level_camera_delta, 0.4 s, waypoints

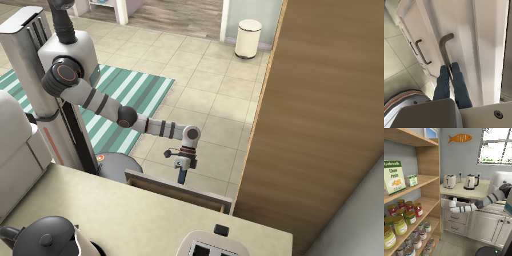R -22 922 609, -19 67 -72, -19 -74 -64, 9. Camera 1699, 2 70 71, 100 -3 0

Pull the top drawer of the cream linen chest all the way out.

R520500580522497489491
